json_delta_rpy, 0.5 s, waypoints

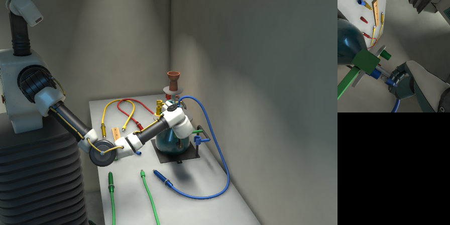R 586 -236 275, 82 57 -1, -57 82 1, 11, tips 14 34 124, 23 62 126, 4 58 126, -11 43 56, -22 42 51. Base. Camera -134 -1400 922, 45 78 -44, 87 -50 1

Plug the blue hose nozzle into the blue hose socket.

{"arm": {"position": {"x": 1.6, "y": 0.2, "z": -6.3}, "rotation": {"roll": 1.2, "pitch": 1.1, "yaw": 0.3}, "grip": 0.00, "thumb": {"thumb_x": 4.1, "thumb_y": 27.1, "thumb_z": -11.7}, "index": {"index_x": -2.0, "index_y": -15.4, "index_z": -6.0}, "middle": {"middle_x": 0.9, "middle_y": -15.3, "middle_z": -7.9}, "ring": {"ring_x": -0.2, "ring_y": 0.3, "ring_z": -0.1}, "little": {"little_x": 0.4, "little_y": 0.0, "little_z": -0.1}}, "base": {"forward": -0.1, "left": 0.1, "turn_left": 0.0}}
